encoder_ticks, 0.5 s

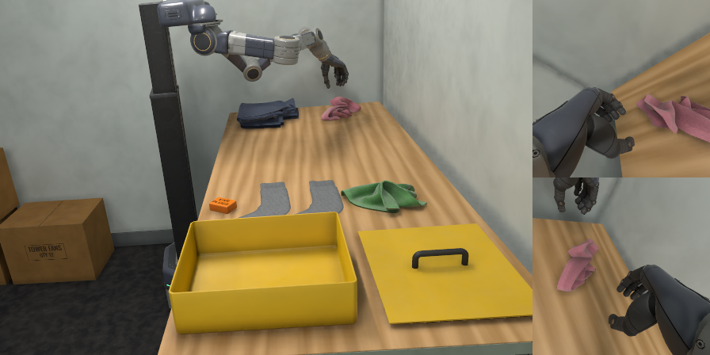R joints 23 81 -89 78 60 -58 36, 599 -24 192, 0 0 -100, 90 43 0, 41, tips 14 19 124, 21 75 125, 4 75 125, -13 76 122, -28 77 110. L joints 19 50 -26 69 16 -78 8, 659 231 171, 0 0 -100, -100 -1 0, 42, tips 15 -18 124, 21 -75 125, 4 -75 125, -13 -76 121, -28 -78 109. Torso joints 626. Base. Camera 45 -2079 639, 10 92 -38, 99 -14 -8
2308,2969,1040,2935,2731,1389,2454,41,14,19,124,21,75,125,4,75,125,-13,76,122,-28,77,110,2265,2612,1748,2839,2235,1166,2139,42,15,-18,124,21,-75,125,4,-75,125,-13,-76,121,-28,-78,109,626,0,0,2048

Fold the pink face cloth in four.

2312,2973,1040,2951,2725,1383,2467,41,15,19,124,21,75,125,4,75,125,-12,76,122,-28,77,110,2269,2607,1748,2856,2234,1154,2141,42,15,-19,124,21,-75,125,4,-75,125,-13,-75,121,-28,-77,109,626,60,-8,2047
